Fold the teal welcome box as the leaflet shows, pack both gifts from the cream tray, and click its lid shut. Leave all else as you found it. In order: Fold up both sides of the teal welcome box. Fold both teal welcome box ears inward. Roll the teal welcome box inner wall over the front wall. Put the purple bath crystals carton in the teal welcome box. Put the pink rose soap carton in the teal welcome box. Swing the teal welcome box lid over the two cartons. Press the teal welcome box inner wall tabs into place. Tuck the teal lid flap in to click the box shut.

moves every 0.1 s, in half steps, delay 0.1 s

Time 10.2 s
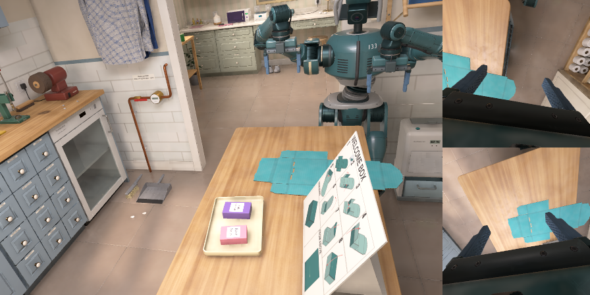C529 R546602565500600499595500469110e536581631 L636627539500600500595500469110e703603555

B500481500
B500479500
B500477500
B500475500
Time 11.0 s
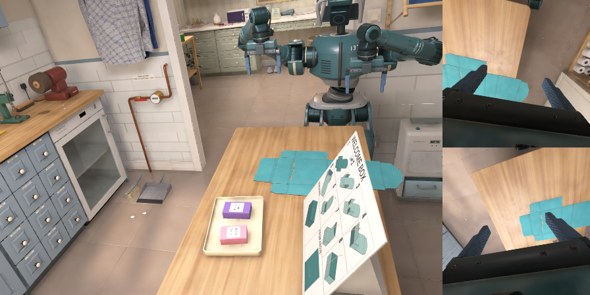C529 R527602571500600499595500469110e517581637 L617627545500600500595500469110e684603561

B500467501
B500465500
B500464499
B500463500
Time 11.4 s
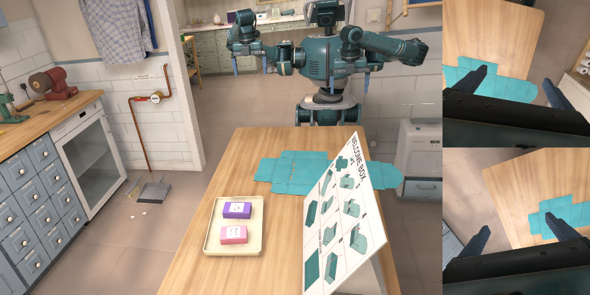C529 R513602575500600499595500469110e503581641 L603627550500600500595500469110e670603565

B500463500
B500462500
B500461500
B500460500
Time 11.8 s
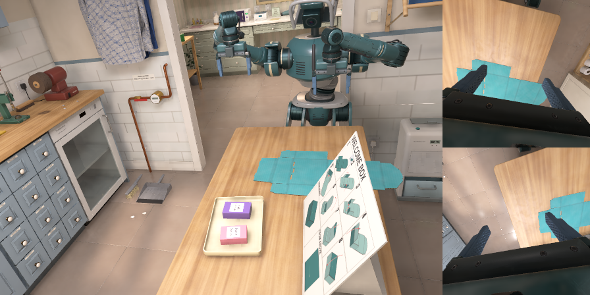C529 R500602580500600499595500469110e488581646 L590627554500600500595500469110e655603570

B500460500
B500460500
B500460500
B500459500
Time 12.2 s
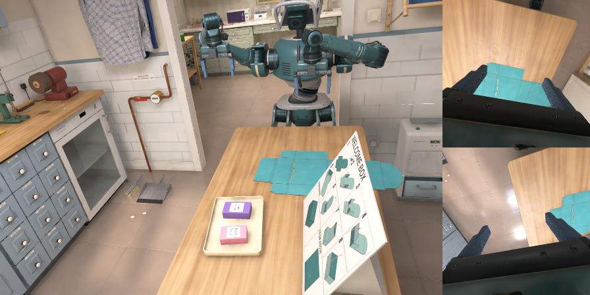C529 R481602586500600499595500469110e471581652 L571627560500600500595500469110e638603576

B500460500
B500461500
B500462501
B500461501
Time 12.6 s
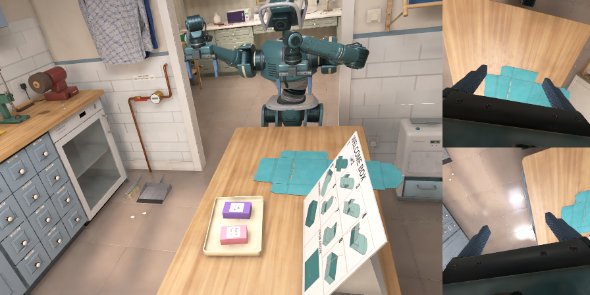C529 R466602591500600499595500469110e455581657 L556627565500600500595500469110e621603581

B500462500
B500464500
B500465500
B500466500
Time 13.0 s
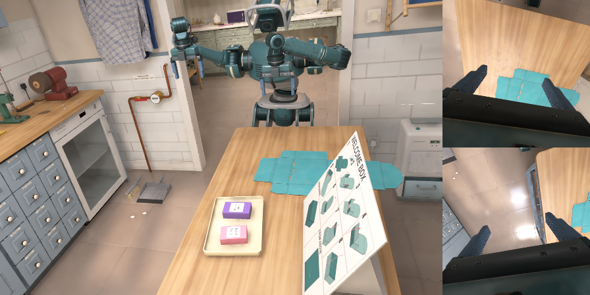C529 R448602596500600499595500469110e439581662 L538627570500600500595500469110e606603586

B500467500
B500468500
B500469500
B500472500
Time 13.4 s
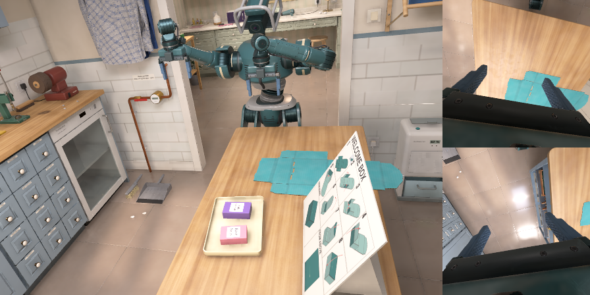C529 R435602600500600499595500469110e425581666 L525627575500600500595500469110e592603591

B500473500
B500475500
B500477500
B500479500
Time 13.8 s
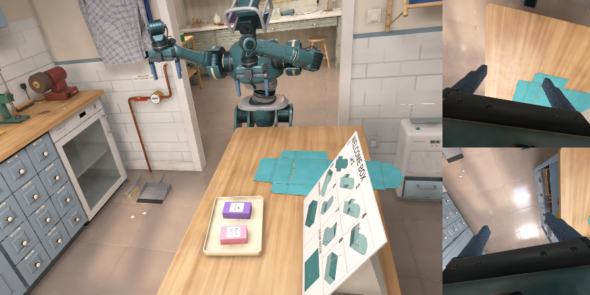C529 R423602604500600499595500469110e413581670 L513627579500600500595500469110e580603594

B500481500
B500484500
B500486500
B500488500
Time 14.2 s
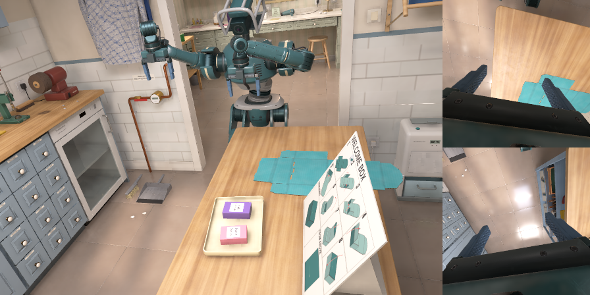C529 R415602607500600499595500469110e406581673 L505627581500600500595500469110e572603597

B500490500
B500492500
B500494500
hold
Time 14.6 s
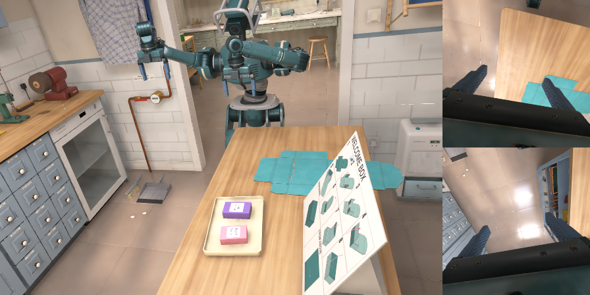C529 R411602608500600499595500469110e401581674 L501627582500600500595500469110e568603598

B500499501
B500498504
B500495509
B500492515
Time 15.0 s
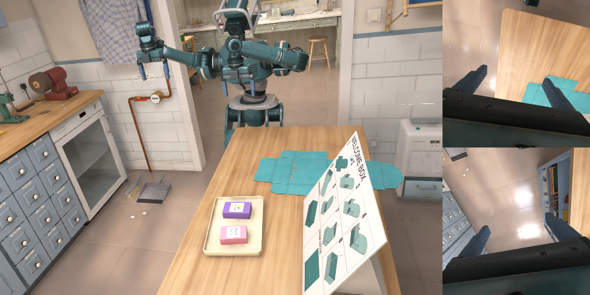C529 R411602608500600499595500470110e400581674 L501627583500600500595500469110e568603599

B500489520
B501486525
B501484530
B501482535
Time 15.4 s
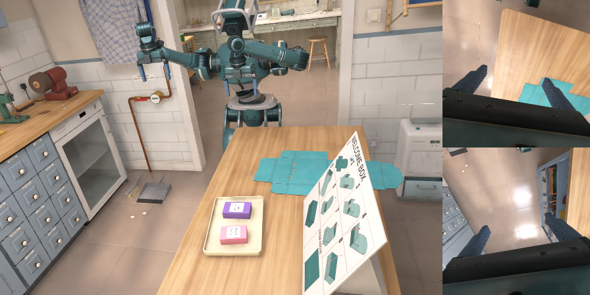C529 R412602604500600499597500474110e398581668 L503627583500600500597500474110e569603603

B500479540
B501476545
B501474549
B501473552
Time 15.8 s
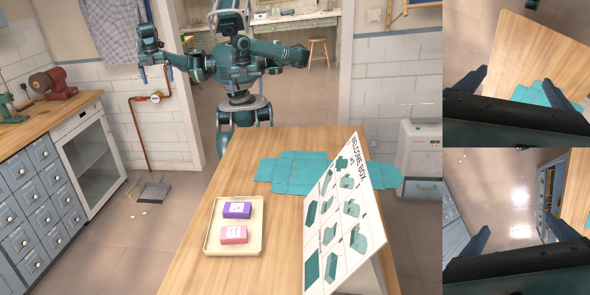C529 R416602594500600499599500487110e394581656 L509627585500600500599500487110e572603612

B501471555
B502469559
B502467562
B502465565
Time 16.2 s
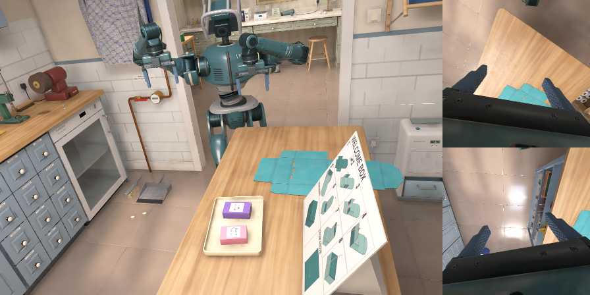C529 R423602581500600499600500504110e392581639 L517627588500600500600500503110e574603626

B502464568
B503464570
B503463571
B503462572
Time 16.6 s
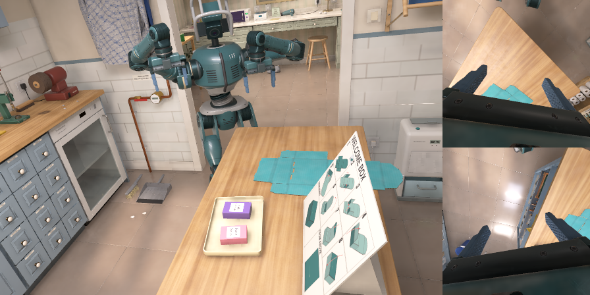C529 R433602569500600500598500521110e392581618 L524627593500600500598500521110e574603642

B502460575
B502460575
B503461574
B503461575
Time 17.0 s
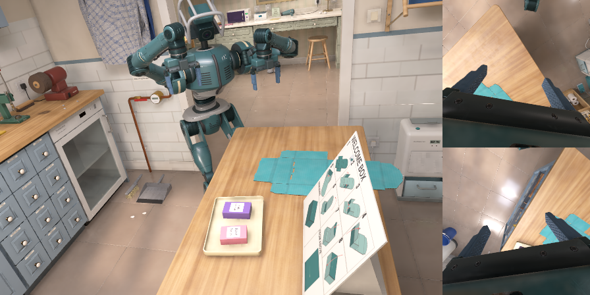C529 R449602557500600500590500543110e397581596 L532627600500600500591500542110e569603660

B503461575
B502461573
B502462572
B503463571
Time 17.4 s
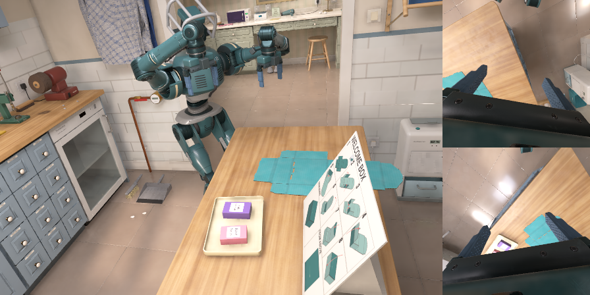C529 R469602548500600500577500564110e408581575 L539627611500600500577500564110e561603676

B503464569
B502465566
B502466564
B502468561
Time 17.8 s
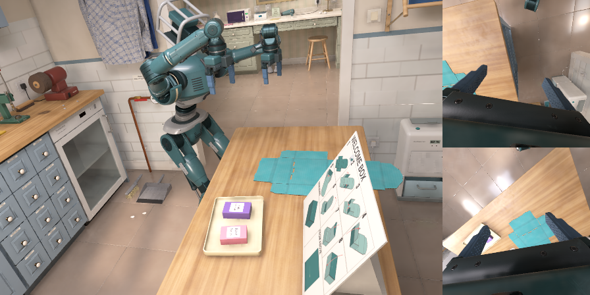C529 R487602545500600500561500579110e422581558 L542627621500600500562500579110e550603689

B501470558
B501472554
B501473550
B501475546
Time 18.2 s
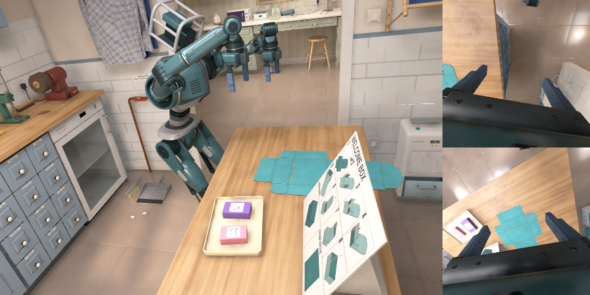C529 R503602545500600500546500589110e436581547 L543627629500600500547500588110e539603698

B501478542
B501480538
B501483533
B500485528
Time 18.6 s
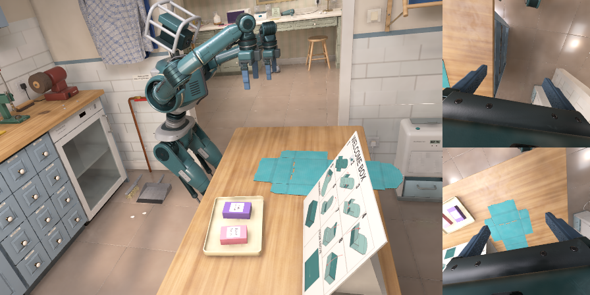C529 R514602547500600500535500594110e448581540 L543627636500600500535500594110e530603703

B500488523
B500490518
B500493513
B500496508
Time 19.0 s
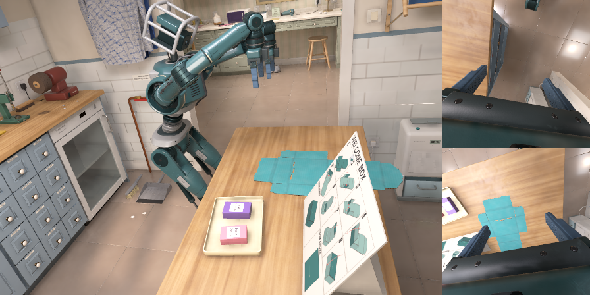C529 R520602548501600500528500596110e455581536 L542627639500600500528500596110e525603706

hold
B500498500
B501494499
B502490500
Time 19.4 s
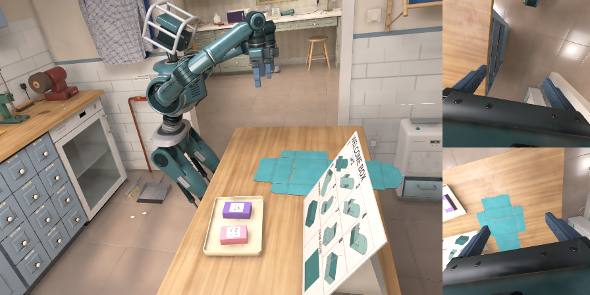C529 R521602549501600500526500597110e456581536 L542627640500600500526500596110e523603706

B502486500
B502483500
B503479500
B503476500
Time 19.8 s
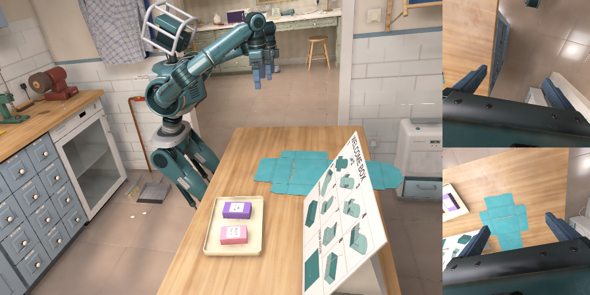C529 R520602543501600500526500596110e455581530 L542627634500600500526500596110e523603700

B503473500
B504471501
B505469501
B505467500
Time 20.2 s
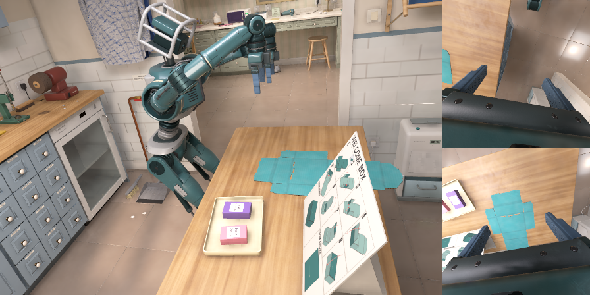C529 R519602533501600500526500596110e454581519 L540627624500600500526500596110e521603689

B504465500
B505463500
B505462500
B505462500
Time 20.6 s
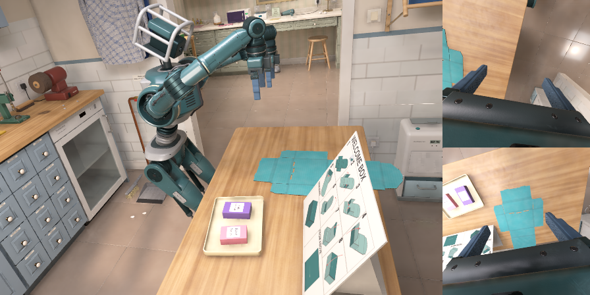C529 R517602516501600500526500597110e452581503 L538627608500600500526500596110e519603674

B505462500
B505462500
B505462500
B505463501
